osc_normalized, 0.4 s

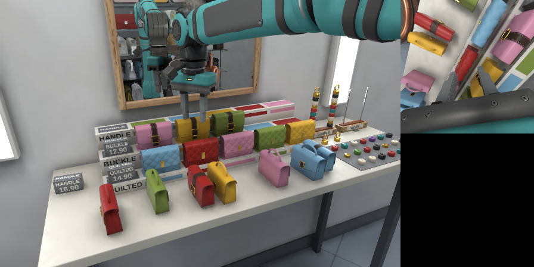R 732 74 181, 1 0 -100, 77 64 1, 42. Base. Camera 77 345 436, 84 -37 -40, -41 -91 -1

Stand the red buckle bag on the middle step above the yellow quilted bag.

[-0.341, 0.106, -0.187, -0.004, 0.000, 0.691, 0.23, 0.000, 0.000, 0.000]
